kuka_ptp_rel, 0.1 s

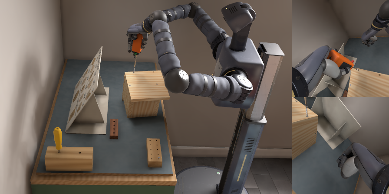R joints 121 62 -114 111 89 -55 26, 539 -239 208, 0 0 -100, 90 43 0, 0, tips 21 44 80, 17 48 124, 7 43 74, -10 40 66, -22 39 59. L joints 109 30 -70 97 88 -74 38, 525 0 394, 7 -19 -98, -79 58 -17, 33, tips 29 -22 124, 21 -73 126, 5 -67 124, -10 -43 56, -22 -42 51. Torso joints 691. Base. Camera 465 1508 1093, 0 -83 -55, -100 -5 8

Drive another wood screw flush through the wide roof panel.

L: PTP_REL {A1 -0.44, A2 0.13, A3 -0.15, A4 0.45, A5 -0.42, A6 0.32, A7 0.23}
L: GRIP(18.5)
